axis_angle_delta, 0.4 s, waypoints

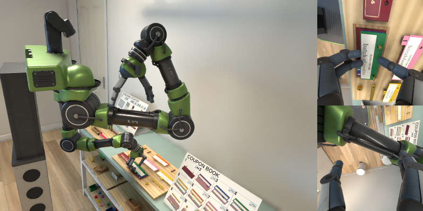R 233 -344 1450, 0 0 -100, 100 0 0, 126, tips 0 -75 146, 12 74 147, -12 74 147. L 441 25 841, 1 0 -100, 99 15 1, 32, tips 0 25 129, 12 -26 131, -12 -21 130. Base. Camera -65 -999 1707, 50 79 -35, 86 -51 6

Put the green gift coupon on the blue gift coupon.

right position: 0.0 0.0 0.0
left position: 0.1 0.0 -0.9; gripper: 1.6; thumb: 0.0 -0.3 -0.1; index: 0.0 0.7 -0.3; middle: 0.0 0.0 0.0
base: 0.0 0.0 0.0
